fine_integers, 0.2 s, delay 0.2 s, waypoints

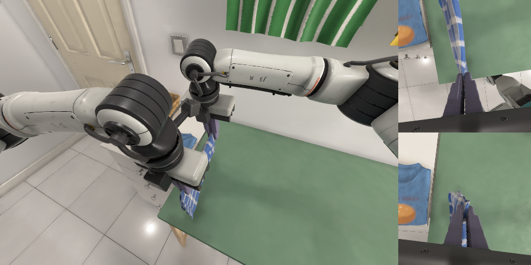R 493 -47 993, 19 -19 -96, -42 -90 9, 8. L 310 34 993, 11 -13 -99, -41 -91 7, 4. Base. Head 0 45. Camera 151 1 1343, 71 0 -71, 0 -100 0
49272,-4680,99338,29122,-6313,3449,776,30979,3396,99272,29646,-6289,2102,357,0,0,0,15,7839

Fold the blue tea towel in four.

49301,-4778,99267,29121,-6310,3479,531,30998,3382,99331,29659,-6310,2061,0,1,-2,3,5,7761
